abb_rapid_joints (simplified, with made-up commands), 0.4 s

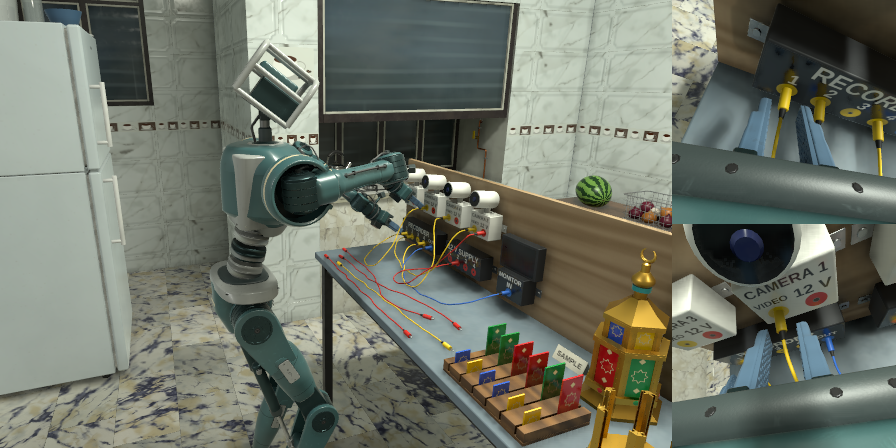R joints 96 -10 -108 62 50 -63 -81, 635 123 236, 79 5 -61, -7 -98 -18, 27. L joints 91 44 -129 85 13 -25 -68, 648 276 89, 79 -10 -60, -1 -99 16, 27. Torso joints 428. Base. Camera -339 -1305 663, 39 87 -29, 91 -41 0
T_ROB_R: MoveAbsJ [96.1,-10.2,-107.8,62.2,49.9,-62.8,-80.6], v10, fine, tool0;
T_ROB_R: g_MoveTo 26.9;
T_ROB_L: MoveAbsJ [91.1,43.7,-128.5,84.9,13.4,-25.3,-67.6], v10, fine, tool0;
T_ROB_L: g_MoveTo 26.9;
Set_torso [428.1];
Set_base [0.0,0.0,0.0];

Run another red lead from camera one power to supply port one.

T_ROB_R: MoveAbsJ [101.7,-3.5,-108.0,88.9,51.3,-85.6,-60.0], v300, fine, tool0;
T_ROB_L: MoveAbsJ [89.2,46.1,-123.8,102.1,17.1,-57.7,-61.2], v200, fine, tool0;
